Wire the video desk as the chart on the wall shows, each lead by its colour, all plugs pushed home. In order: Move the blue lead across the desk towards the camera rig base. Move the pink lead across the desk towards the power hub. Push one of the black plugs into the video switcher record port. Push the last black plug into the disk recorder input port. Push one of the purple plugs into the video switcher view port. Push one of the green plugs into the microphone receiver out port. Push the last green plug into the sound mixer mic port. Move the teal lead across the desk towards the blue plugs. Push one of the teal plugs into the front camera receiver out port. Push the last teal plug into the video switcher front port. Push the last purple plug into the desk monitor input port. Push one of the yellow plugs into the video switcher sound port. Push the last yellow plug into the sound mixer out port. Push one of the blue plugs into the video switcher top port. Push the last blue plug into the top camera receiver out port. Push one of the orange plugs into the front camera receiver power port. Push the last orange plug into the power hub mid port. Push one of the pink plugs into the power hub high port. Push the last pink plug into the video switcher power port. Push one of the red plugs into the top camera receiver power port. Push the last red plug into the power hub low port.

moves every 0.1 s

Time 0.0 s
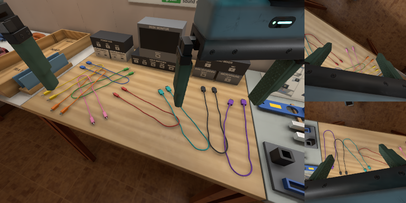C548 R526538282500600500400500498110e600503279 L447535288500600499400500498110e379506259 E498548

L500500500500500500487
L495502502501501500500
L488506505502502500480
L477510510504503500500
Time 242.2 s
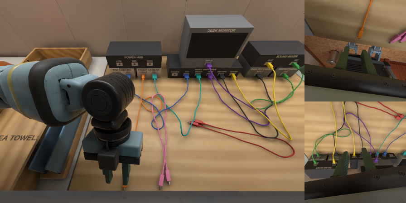C553 R598553311494597525403500475032e642526238 L480592257495586450600500490029e406550292 E500553

L504517501500498500500
L505525501500498500500e501512499
L504529501500498500500e501513498
L503525500
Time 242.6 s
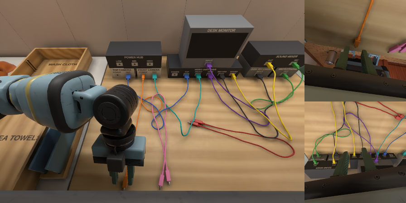C553 R598553311494597525403500475032e642526238 L482602258496586449600500493029e407555292 E500553

L501518500
R501500500 L500510500
L500503500500500500471
L500500500
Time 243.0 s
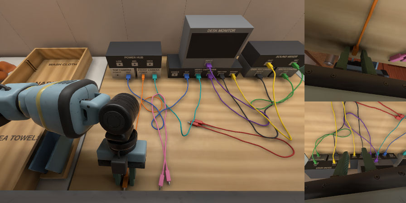C553 R598553311494597525403500475032e642527238 L483607257496586449600500493021e407558291 E500553

hold
hold
L500498500
L500490500
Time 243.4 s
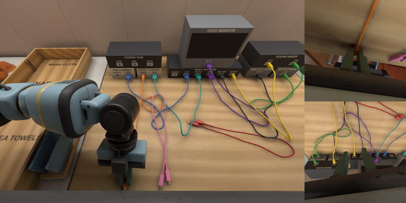C553 R598553311494597525403500475032e642527238 L483607257496586449600500493011e407558291 E500553

L500479500
L500466501500498500500
L500457503500496500500e497474503
L501460507500491500500e493473501
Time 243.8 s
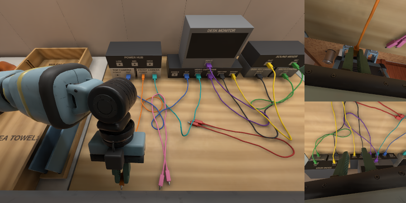C553 R598553311494597525403500475032e642527238 L482593258498586450600500496011e406550292 E500553

L503469511500485500500
L503482517500478500500
L503492522500473499500
L504498524500470499500
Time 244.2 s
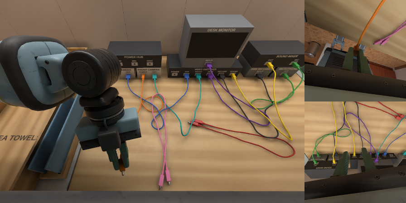C553 R598552311494597525403500475032e642526238 L484583265514586452596500527011e399544289 E500553

L504500525500470500500
R500500500 L504500525500470500500e480496488
Re500502501 L503500526500469499500e480494487
L503500526500470499500
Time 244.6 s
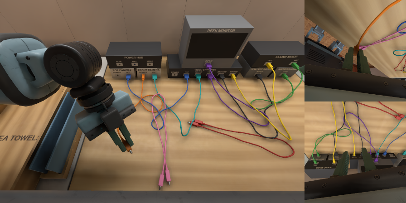C553 R598553311494597525403500475032e642527238 L486584276534586463574500568011e390544284 E500553

L503500526500470500500
L502499527501470500500
L501499527501470500500
L501499527500470500500e492493494
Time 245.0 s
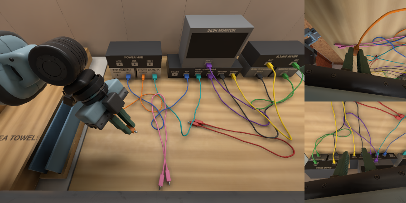C553 R598552311494597525403500475032e642527238 L487583288547586482536500593011e385542281 E500553

L501500527500470500500e495492496
L501500527501469500500e496492497
L500499526501470500500
L499499527500470500500
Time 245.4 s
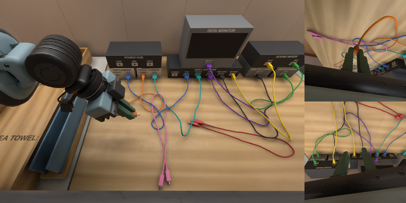C553 R598553311494597525403500475032e642527238 L487584300550586505491500600011e384539280 E500553

L499499527500469499500
L499499527500469500500
L499499527500470500500
L498500527500470500500
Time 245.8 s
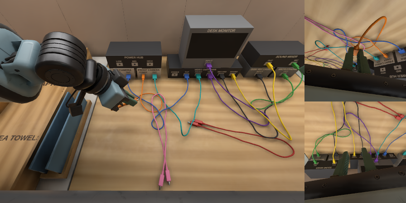C553 R598553311494597525403500475032e642527238 L487583312543586526448500585011e387538282 E500553

L497500526500469500500e513495510
L497499526501469500500e516492511
L497499526501470500500
L497499525500470500500
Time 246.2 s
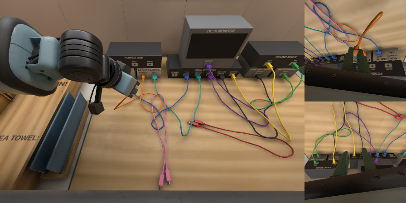C553 R598553311494597525403500475032e642527238 L486584324527586543415500553011e394536287 E500553

L496500525500470500500
L496500526501471500500
L497501527500474500500e523497511
L498503530500481500500e521497509
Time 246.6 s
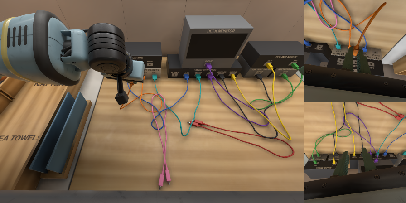C553 R598553311494597525403500475032e642528238 L484584334508586550401500517011e405536292 E500553

L498504533500488500500
L499504530
L499504523
L500502512501500500500
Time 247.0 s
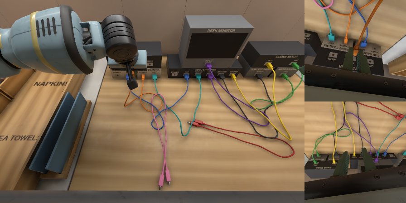C553 R598553311494597525403500475032e642527238 L484586348500587550400500502011e410537294 E500553

hold
L500500500
hold
L500500502
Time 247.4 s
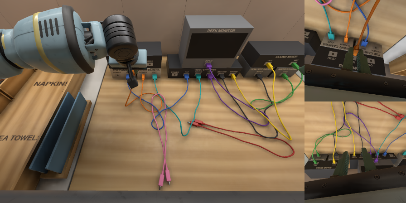C553 R598553311494597525403500475032e642527238 L484586349500586551400500501011e410537294 E500553

L500503510501500499500
L499507518
L499507522502500500500
L499506522502500500500
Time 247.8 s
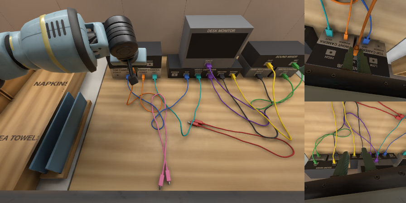C553 R598553311494597525403500475032e642527238 L484588355501586552400500501011e412539295 E500553

L500503518e506500502
L500501514e506498502
L500500513
L500500515
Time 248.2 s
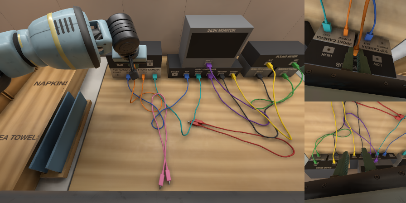C553 R598552311494597525403500475032e642527239 L484589361501586551400500501011e415539296 E500553

L500500514
hold
hold
hold
L500500506
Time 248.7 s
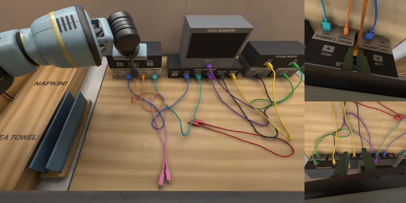C553 R598552311494597525403500475032e642527239 L484589362500586550400500501011e416539297 E500553

L500500502
L500500500
L500500499
hold
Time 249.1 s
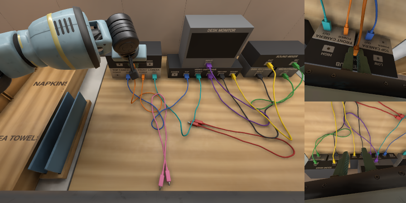C553 R598552311494597525403500475032e642527238 L483589361501585552400500501011e414539295 E500553

L501500499
hold
hold
L500500499500500500510
L500500499500500500508
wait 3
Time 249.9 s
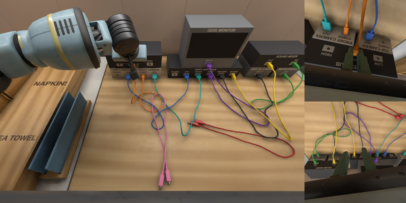C553 R598552311494597525403500475032e642527238 L484589361501585553400500501011e414539295 E500553

hold
hold
hold
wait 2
L500500498
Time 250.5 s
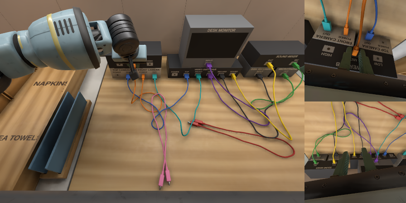C553 R598552311494597525403500475032e642527238 L484589361501585553400500501019e414539295 E500553

L500500496
L500500496500500500481
hold
hold
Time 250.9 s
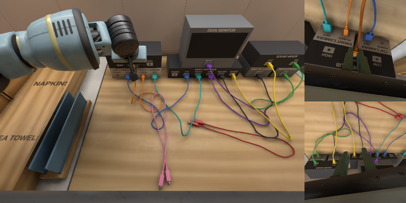C553 R598552311494597525403500475032e642527238 L483588360501585553400500501011e414539295 E500553

hold
L500500501
L500500504
L500500507
L500500509
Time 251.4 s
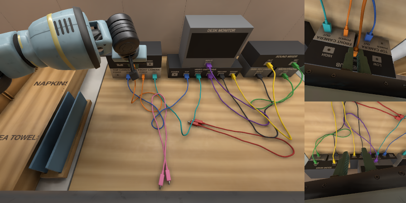C553 R598552311494597525403500475032e642527239 L484589360501586551400500501011e414539296 E500553

L500500511
hold
hold
hold
L500500506
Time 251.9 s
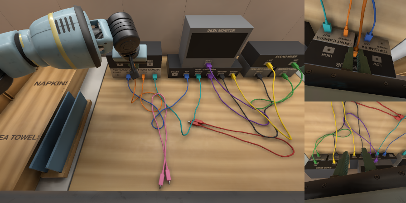C553 R598552311494597525403500475032e642527239 L484588360500586551400500501011e415539296 E500553

L500500502
L500500500
L500500499
L501500499
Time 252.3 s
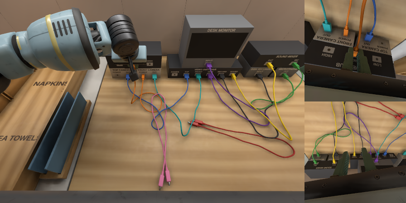C553 R598552311494597525403500475032e642527238 L483588359501585553400500501011e414539295 E500553

hold
hold
R493502497501495500500 L500500498500501500518
R485505493501488501500 L500499497
R475508487502481501500 L500494490e497493499
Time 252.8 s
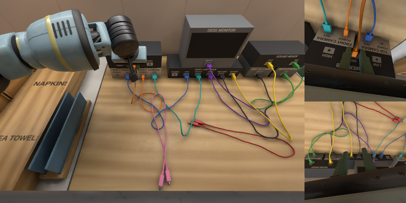C553 R595553309491596525406500467032e642528238 L484588359501585553400500501028e413539295 E500553

R468511484502475501500 L499488482e492488497
R463512481502471502500 L492481471499500500500
R461513480502469503497 L483476463498501500500
R460513479502469503500 L469475464496503500500
